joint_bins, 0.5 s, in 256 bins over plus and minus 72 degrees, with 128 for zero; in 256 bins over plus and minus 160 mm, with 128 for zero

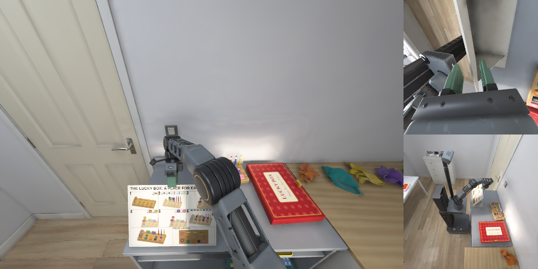R joints -33 44 66 15 96 -61, 448 307 276, -50 -1 -87, 87 2 -50, 36. Torso joints 578. Base. Camera 30 167 808, 85 1 -53, 1 -100 0

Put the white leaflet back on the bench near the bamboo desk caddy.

127 127 139 128 118 127 49 128 128 128 128
